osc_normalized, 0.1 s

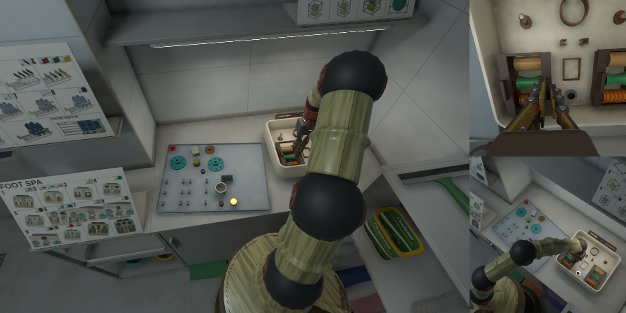R 413 -455 932, 0 0 -100, -41 -91 0, 7. Base. Camera 38 146 1738, 50 -32 -81, -54 -84 0

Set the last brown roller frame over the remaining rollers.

[0.001, -0.003, -0.010, 0.000, 0.000, 0.000, 1.00, 0.000, 0.000, 0.000]
